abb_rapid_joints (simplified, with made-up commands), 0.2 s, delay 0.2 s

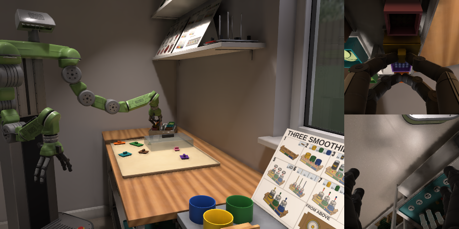R joints 6 -29 57 87 115 153 20, 400 -229 37, 0 0 -100, 0 100 0, 126, tips 18 -74 147, 18 74 147, -18 74 147, -18 -74 147. L joints 53 28 27 51 118 106 109, 349 759 93, -22 51 -83, -94 -34 5, 7, tips 18 11 147, 18 -12 146, -18 -6 144, -18 7 144. Torso joints 646. Base. Camera 1385 -988 480, -45 88 -16, 89 45 -1
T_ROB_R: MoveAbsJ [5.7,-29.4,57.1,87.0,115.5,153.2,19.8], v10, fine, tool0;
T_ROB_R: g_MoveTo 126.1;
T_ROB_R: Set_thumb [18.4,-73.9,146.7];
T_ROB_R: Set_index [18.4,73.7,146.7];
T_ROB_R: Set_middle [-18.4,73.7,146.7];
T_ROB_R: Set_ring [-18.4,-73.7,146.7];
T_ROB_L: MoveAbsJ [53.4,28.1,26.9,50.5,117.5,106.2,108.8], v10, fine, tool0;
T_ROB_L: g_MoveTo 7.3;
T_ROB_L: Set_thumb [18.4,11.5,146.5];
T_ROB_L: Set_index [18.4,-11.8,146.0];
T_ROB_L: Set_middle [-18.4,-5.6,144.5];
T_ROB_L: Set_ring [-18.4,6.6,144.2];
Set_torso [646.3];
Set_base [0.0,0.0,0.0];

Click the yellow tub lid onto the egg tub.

T_ROB_R: MoveAbsJ [5.5,-29.2,57.2,86.8,115.3,153.4,19.9], v10, fine, tool0;
T_ROB_R: Set_thumb [18.4,-73.8,146.7];
T_ROB_R: Set_index [18.4,73.6,146.7];
T_ROB_R: Set_middle [-18.4,73.6,146.7];
T_ROB_R: Set_ring [-18.4,-73.6,146.7];
T_ROB_L: MoveAbsJ [53.3,28.7,25.1,49.8,118.5,104.0,110.7], v40, fine, tool0;
T_ROB_L: g_MoveTo 0.0;
T_ROB_L: Set_thumb [18.3,-1.4,140.0];
T_ROB_L: Set_index [20.4,4.5,137.9];
T_ROB_L: Set_middle [-18.4,6.6,137.8];
T_ROB_L: Set_ring [-18.4,-5.4,137.7];
Set_base [-0.1,0.0,0.0];
